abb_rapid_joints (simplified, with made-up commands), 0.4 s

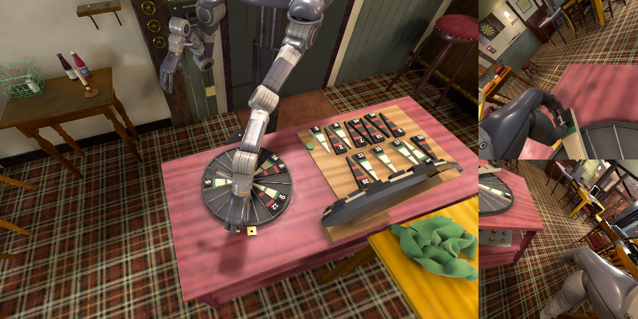R joints 91 22 -69 142 32 -107 5, 335 -267 184, 0 0 -100, 100 0 0, 96, tips 15 -12 123, 21 106 124, 4 106 125, -13 107 122, -28 104 102. L joints -3 64 35 30 -33 -49 3, 755 289 79, 5 1 -100, -96 -29 -5, 21, tips 16 -29 124, 25 -64 125, 6 -65 125, -10 -43 56, -22 -41 51. Torso joints 600. Base. Camera 994 475 887, -49 -31 -82, -50 86 -3
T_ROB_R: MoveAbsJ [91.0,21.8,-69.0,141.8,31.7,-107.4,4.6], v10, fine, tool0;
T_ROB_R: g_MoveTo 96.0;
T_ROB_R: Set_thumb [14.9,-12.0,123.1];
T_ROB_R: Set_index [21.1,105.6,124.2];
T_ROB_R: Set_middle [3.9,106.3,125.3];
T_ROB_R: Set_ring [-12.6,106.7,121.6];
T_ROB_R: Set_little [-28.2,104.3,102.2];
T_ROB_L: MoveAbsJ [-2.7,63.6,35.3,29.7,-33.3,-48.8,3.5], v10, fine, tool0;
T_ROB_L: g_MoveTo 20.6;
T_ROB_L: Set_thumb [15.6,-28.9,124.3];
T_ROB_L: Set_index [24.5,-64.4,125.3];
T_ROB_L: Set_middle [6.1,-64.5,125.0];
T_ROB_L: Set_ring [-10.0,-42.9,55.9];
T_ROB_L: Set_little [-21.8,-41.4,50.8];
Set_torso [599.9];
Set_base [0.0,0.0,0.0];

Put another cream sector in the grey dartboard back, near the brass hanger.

T_ROB_L: MoveAbsJ [-2.8,62.8,35.3,30.5,-33.0,-48.2,3.1], v10, fine, tool0;
T_ROB_L: g_MoveTo 5.9;
T_ROB_L: Set_thumb [18.3,-51.1,117.1];
T_ROB_L: Set_index [23.1,-53.7,122.2];
T_ROB_L: Set_middle [5.6,-54.3,121.1];
T_ROB_L: Set_ring [-10.1,-43.2,55.7];
T_ROB_L: Set_little [-21.4,-41.4,50.8];
Set_base [-0.1,0.1,0.0];
